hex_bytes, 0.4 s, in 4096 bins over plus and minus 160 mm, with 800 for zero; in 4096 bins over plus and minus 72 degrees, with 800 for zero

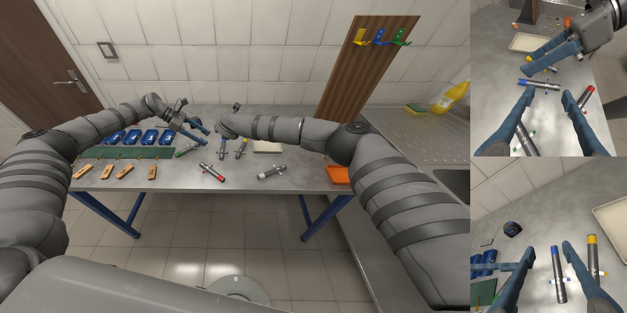R -50 468 625, -14 65 74, 96 26 -4, 60. L -141 467 577, 77 64 -4, -4 0 -100, 60. Head 11 46. Camera 578, 0 72 69, 100 0 0

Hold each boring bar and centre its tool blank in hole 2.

done
